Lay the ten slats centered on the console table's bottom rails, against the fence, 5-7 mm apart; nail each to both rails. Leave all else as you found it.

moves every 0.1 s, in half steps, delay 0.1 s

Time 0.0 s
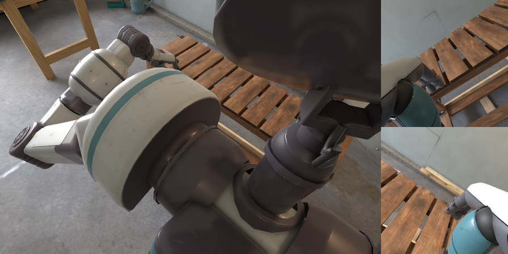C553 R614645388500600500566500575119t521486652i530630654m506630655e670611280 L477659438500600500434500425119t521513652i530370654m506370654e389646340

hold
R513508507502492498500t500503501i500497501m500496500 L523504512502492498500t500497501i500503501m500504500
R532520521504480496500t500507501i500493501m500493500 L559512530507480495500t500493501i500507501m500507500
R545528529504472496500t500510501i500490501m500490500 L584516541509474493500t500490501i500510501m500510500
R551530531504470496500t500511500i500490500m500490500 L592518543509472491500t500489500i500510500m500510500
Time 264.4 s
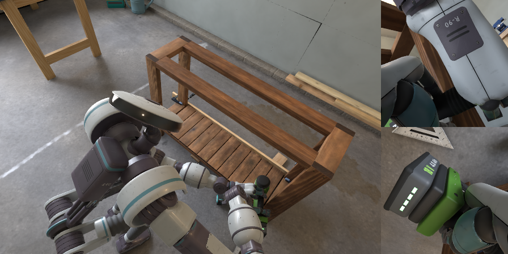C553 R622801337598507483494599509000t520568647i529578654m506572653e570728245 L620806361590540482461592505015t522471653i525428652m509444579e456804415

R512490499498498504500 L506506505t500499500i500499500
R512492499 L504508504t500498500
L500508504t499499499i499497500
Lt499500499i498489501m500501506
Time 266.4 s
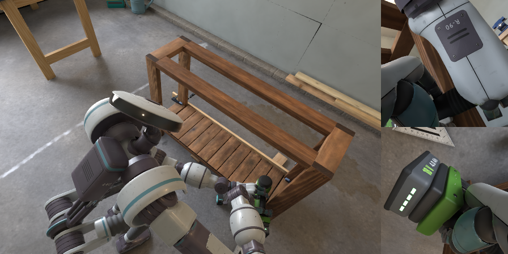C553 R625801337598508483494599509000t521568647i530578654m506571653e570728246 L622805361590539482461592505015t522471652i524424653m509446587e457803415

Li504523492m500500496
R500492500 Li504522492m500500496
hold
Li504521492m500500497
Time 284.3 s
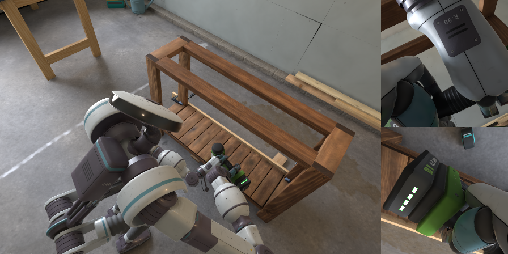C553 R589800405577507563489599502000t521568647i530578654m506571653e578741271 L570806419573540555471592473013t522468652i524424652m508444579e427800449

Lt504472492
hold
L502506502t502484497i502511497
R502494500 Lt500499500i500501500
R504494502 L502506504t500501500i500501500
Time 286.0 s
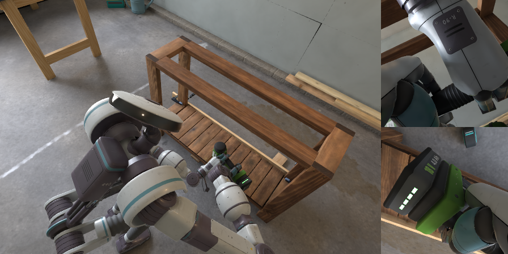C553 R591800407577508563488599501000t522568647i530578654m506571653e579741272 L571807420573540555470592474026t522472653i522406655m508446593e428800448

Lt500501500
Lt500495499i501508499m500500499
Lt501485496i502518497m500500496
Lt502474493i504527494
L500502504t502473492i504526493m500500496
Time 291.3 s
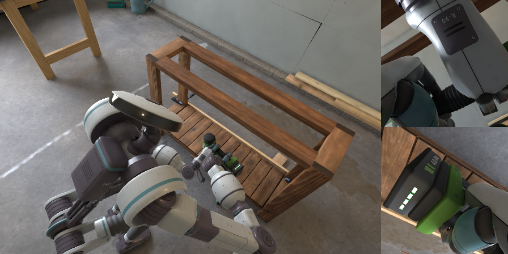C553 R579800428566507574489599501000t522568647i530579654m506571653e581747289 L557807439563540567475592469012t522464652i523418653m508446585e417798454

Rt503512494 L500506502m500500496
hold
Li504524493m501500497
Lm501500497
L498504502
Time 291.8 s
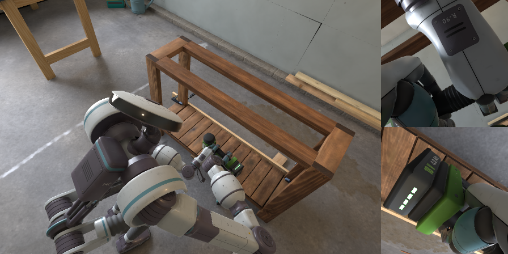C553 R579800428566507574489599501000t522568647i530579654m506571653e581747289 L557807439563540566475592469012t522464652i524419653m509444581e417798454

R498490500 L498502502
R496488504 L496496504
R493480509 L491486509
R489472513 L488476515
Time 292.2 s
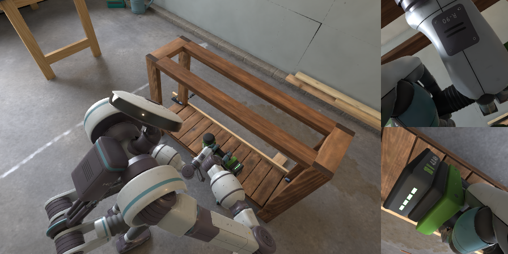C553 R578800429566507574489599501000t521568647i530579654m506571653e581747289 L556806440563540566475592469012t523465652i524420653m509444580e416798454

R484462518e513488527 L484464518t502473491i503521493m500500499
R479460524496498502500e513490535 L477458524500500498500
R457468544496492502500e509500553 L456462540500494498500
R433482566496486502500e505510575 L428468553502486500500t499471491i503519493e447478529
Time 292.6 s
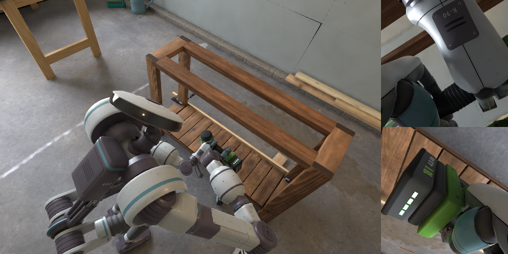C553 R574793434565507576489599499000t521568647i530578654m506571653e582746294 L552801445563540566475591468014t526468653i524423653m509444579e412796458

R420490576498482502500e499516586 L415478562502482500500e439474528
R427496571498482502500e496514578 L422484556502482498500e444478520
R460510536e496510540 L459502528e474492503
R496524502e498506502 L496518498502496500500e503508486
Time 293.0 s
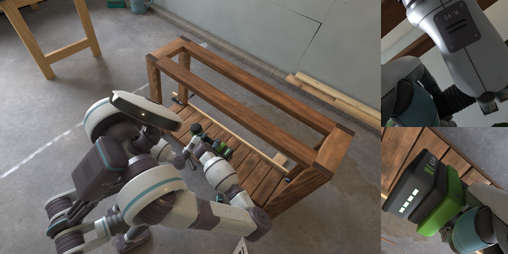C553 R560792448556507582489599498000t521568647i530578654m506571653e582750310 L537799457555540573479591466014t524468653i524424652m509444579e400791464

R514528483e500500480 L516522482e520516480
R516522482e502496480 L516516482e520516480
R512514485e502494484 L512510483e516512483
R509510489e501496490 L507512487e511508489
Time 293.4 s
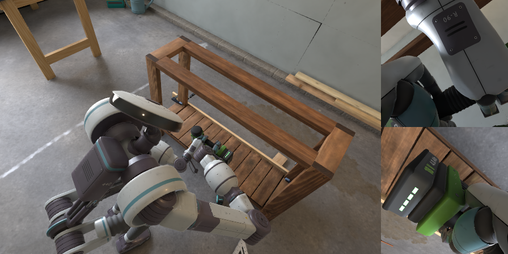C553 R562799447555507583489599499000t521568647i530578654m506571653e581752307 L539804455554540574480592466013t523468653i524424652m509444579e402793461

R505504492e503496494 L505508492
Re506492503
hold
hold
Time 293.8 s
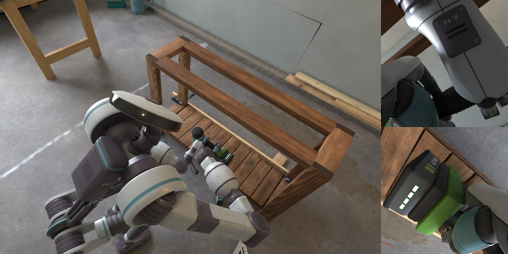C553 R562801446555507583489599499000t521568647i530579654m506571653e580752305 L540806454554540574479592466013t522468653i524424652m509444579e404794459

R500492502 L500506504t502478494i502514495
R500492504 L499508506t501493499i501505499
R501492506 L501508506t500501500i500501500
R503492508 L501508506i500501500
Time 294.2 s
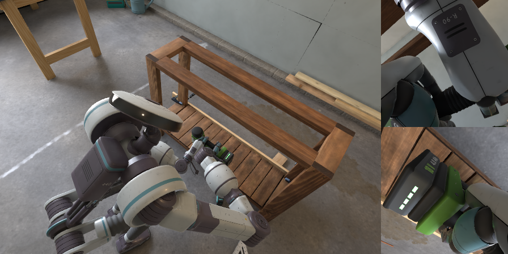C553 R562801446556507583489599499000t522568647i530579654m506571653e580752306 L540806454554540574479592466015t522468653i524422653m509443579e404794459

R503492508 L501508508t500500499i500501500
R501492508 L499510508t500498499i500501499
Lt500500499i500499499
Lt499502500i499495500m500501502
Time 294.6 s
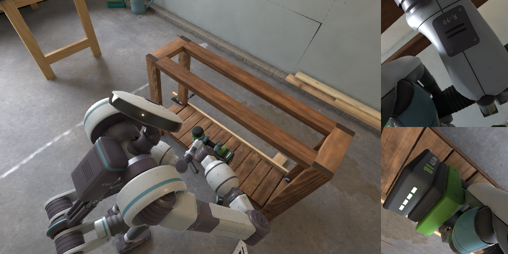C553 R563800448555507583489599499000t522568647i530579654m506571653e581752307 L540806455554540574479592466021t522473653i523420653m509443580e404794459

Li499491501m500504507
Li498490501m500502508
Lt500497500i499493501m499502512
Lt500494501m500500507
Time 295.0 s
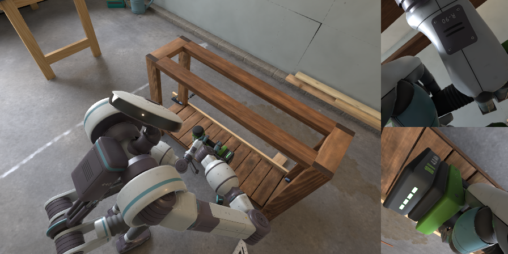C553 R563800448555507583489599499000t522568647i530579654m506571653e581752308 L540807455554540574479592466027t521475653i522410654m509445587e404794459

L500502504
Lt500495500i500499500
Lt500499499i500500501
Lt501488497i501511498m500500499
Lt502477494i503523495m500500496
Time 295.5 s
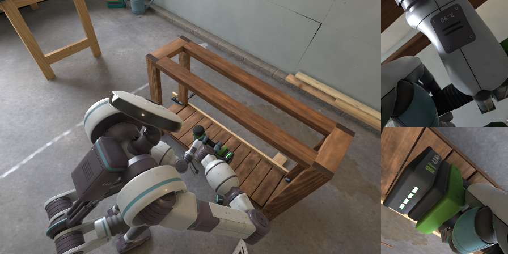C553 R563800448556508583488599498000t522568647i530579654m506571653e581752308 L540807455554540574479592466023t521470653i522407655m509446592e404794459

Lt503470491i504529492
Lm500500496
R500494500496498500500 Lt502475492i504525493m500500496
L500502502
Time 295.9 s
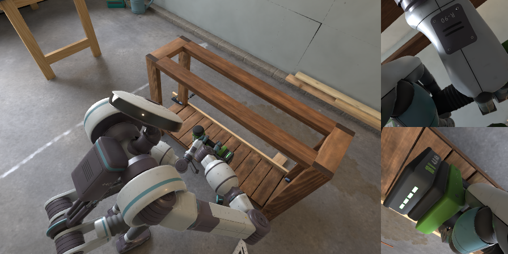C553 R563800448556508583489599499000t522568647i530579654m506571653e581752308 L540807455554540574479592466012t522462652i523415653m509446588e404794459

Lm500500496
Lt502474491
Lm500500496
hold
Lm500500497
R498492500 L498498504
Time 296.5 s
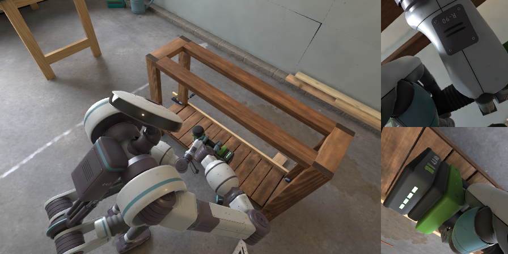C553 R563801448555507583489599499000t522568647i530579654m506571653e581752307 L540807455554540574479592466012t522462652i523417653m509444582e404794459

R496488502 L495492506
R491480507 L491484509
R487472513 L486474515
R482462516e507488529 L482462518t502473491i503521494m500500498
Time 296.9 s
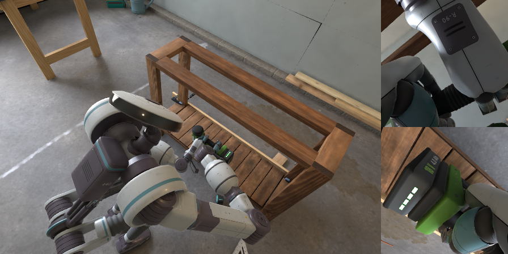C553 R562799449555507583489599499000t521568647i530579654m506571653e581752308 L539806456554541574479591465012t523463652i523418653m509444580e403793460

R476460522e506490537 L476456524500498498500
R457468546498492502500e502496559 L456462540502492498500t500471491i503517495e467474529
R435482570498484502500e496502578 L432474557502486500500i503518494e453468531
R426490581498482502500e489504589 L421476564502482500500e445466529
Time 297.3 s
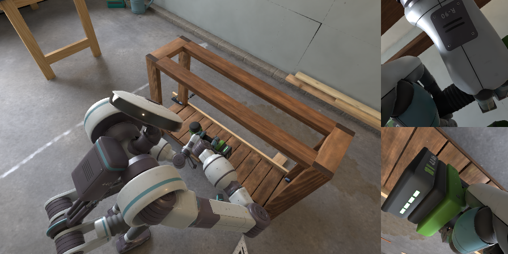C553 R558793453554508584489599498000t521568647i530578654m506571653e581751316 L535801461553541574480591465014t525466653i524421653m509444578e397789465

R430492575496484502500e487504585 L428480559502484498500e452470521
R462506540496490500500e492502543 L463500530502490498500e479490506
R498524502e498502500 L500518500e509512487
R518528484496498502500e504500478 L518522484e522520480
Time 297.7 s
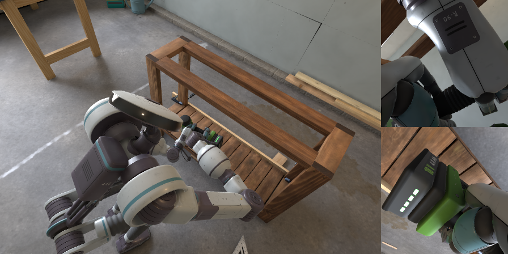C553 R543793470543508590490599497000t521568647i530578654m506571653e578753332 L519799475544540580485592463014t522466653i524421652m509444578e387784469

R518522484e506496479 L518516484e522518482
R513514487e505496486 L513510487e518514486
R509512489e503496490 L509510489500500502500e513512489
Re504494496 L505506494e507506495
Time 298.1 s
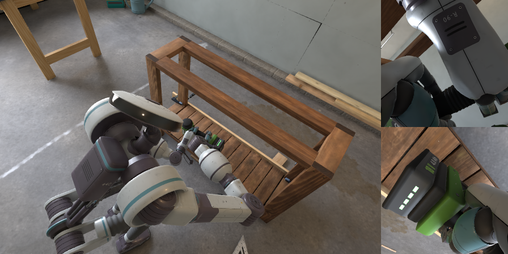C553 R546799467543508590489599497000t522568647i530578654m506571653e578754326 L523804472544539581485592463013t522466653i524422652m509444578e392788465

Re504492502 Le502502498
R500494498e504492504
R500494498e503492506
Re505490509
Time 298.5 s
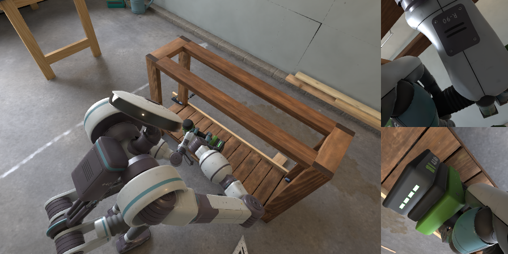C553 R547800466543508590489599497000t522568647i530578654m506571653e578755325 L524806471543540581484592463013t522465653i524421652m509444578e392788465

Re505492507
Re503492506
Re503492506
R500494500e505492507 L500506502t501485496i501509497
